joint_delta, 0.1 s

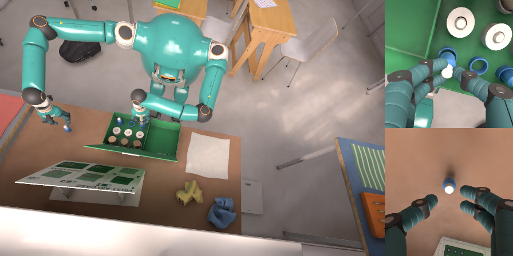R joints 82 96 -73 91 99 -72 -100, 480 -497 102, -1 -1 -100, -41 91 -1, 30, tips 0 -24 146, 12 23 146, -12 23 146. L joints 103 20 -70 97 -103 94 22, 393 -103 107, 1 -1 -100, 26 -97 2, 5, tips 0 12 145, 12 -10 146, -12 -10 146. Torso joints 391. Base. Camera 844 65 1028, -45 12 -89, -11 98 18

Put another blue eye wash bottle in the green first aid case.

R500500500500500500500501t500500500i500500500m500500500 L495499495498495495498495t500493497i500506498m500507497 B500500500
